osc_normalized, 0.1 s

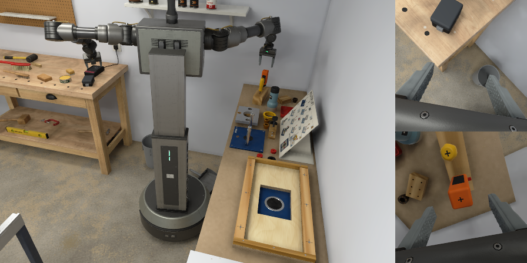R 526 -613 275, 3 -2 -100, 37 93 -1, 80. L 333 605 274, 52 21 -83, 43 -90 4, 80. Base. Camera -1551 -258 1064, 82 5 -56, 8 -100 2

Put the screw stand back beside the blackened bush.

[-0.097, 0.071, 0.066, 0.000, 0.000, 0.000, -0.45, 0.000, 0.000, 0.000, 0.000, 0.000, 0.000, -0.45, 0.000, 0.000, 0.000]
